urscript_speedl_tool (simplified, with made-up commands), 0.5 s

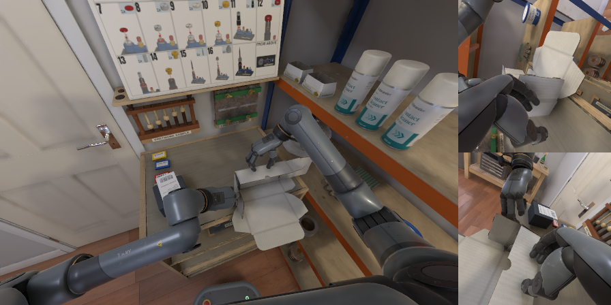R 123 493 390, 3 99 -11, -100 2 -8, 40, tips 17 18 124, 26 75 124, 6 75 125, -13 40 67. L -23 540 277, -7 84 53, -99 0 -14, 40, tips 17 -18 124, 26 -75 125, 6 -75 124, -13 -40 67. Base. Head -7 47. Camera 654, 0 73 68, 100 0 0

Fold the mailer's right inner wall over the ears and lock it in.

right: speedl(in_tool([0.000, 0.000, 0.000, 0.00, 0.00, 0.00]), a=5)
right: rq_move(133)
right: set_thumb([0.000, 0.000, 0.000])
right: set_index([0.000, 0.000, 0.000])
right: set_middle([0.000, 0.000, 0.000])
right: set_ring([0.000, 0.000, 0.000])
left: speedl(in_tool([-0.005, -0.129, 0.049, 0.35, -0.65, 0.36]), a=5)
left: rq_move(148)
left: set_thumb([0.000, 0.000, 0.000])
left: set_index([0.000, 0.000, 0.000])
left: set_middle([0.000, -0.001, 0.002])
left: set_ring([0.000, 0.000, 0.000])
set_base([0.000, 0.000, 0.000])
set_head([0.00, 0.00])
